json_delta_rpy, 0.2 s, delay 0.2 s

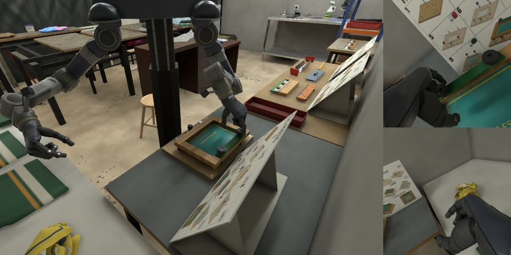R 512 -302 140, 0 82 -57, 100 0 0, 25, tips 15 19 124, 15 74 125, 7 44 74, -10 40 66, -22 39 60. L 388 286 87, 0 0 -100, -71 -71 0, 45, tips 15 -8 124, 14 -93 125, 6 -43 75, -10 -40 66, -21 -39 59. Base. Camera 1029 70 561, -82 6 -58, 8 100 -1

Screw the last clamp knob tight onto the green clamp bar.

{"right": {"position": {"x": 0.3, "y": -0.6, "z": -0.3}}, "left": {"position": {"x": -10.9, "y": -0.7, "z": 0.0}, "grip": 0.41, "index": {"index_x": -0.7, "index_y": 3.7, "index_z": -0.7}}}
